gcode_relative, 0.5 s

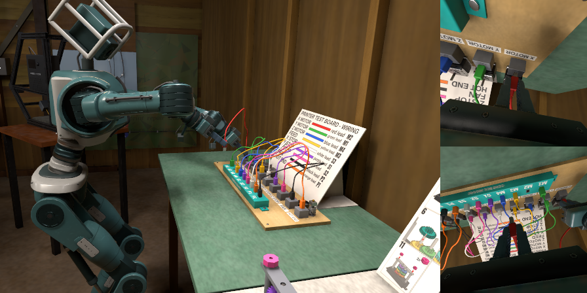R 494 -140 166, 78 -2 -62, 0 100 -2, 13. L 651 57 67, 71 -1 -71, 1 100 0, 13. Base. Camera 161 -1305 467, 26 93 -25, 97 -26 3

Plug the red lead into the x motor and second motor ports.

T1 G91 G1 X0.0 Y0.0 Z0.0 A0.0 B0.0 C0.0 S0.2
T2 G91 G1 X3.0 Y-0.4 Z-11.8 A-0.1 B1.3 C0.1 S0.0
